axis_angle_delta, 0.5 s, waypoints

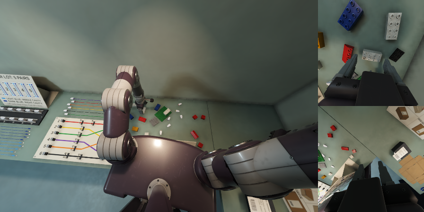R 192 -426 403, 0 -1 -100, -49 -87 1, 42. L 445 250 55, 0 0 -100, 100 2 0, 78. Base. Head 12 60. Camera 7 13 926, 49 10 -87, 21 -98 0

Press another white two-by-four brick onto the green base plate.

right position: 0.1 0.0 0.0
left position: 0.4 0.0 -3.3; rotation: 0.01 0.29 -0.96 0.9
base: 0.0 0.0 0.0
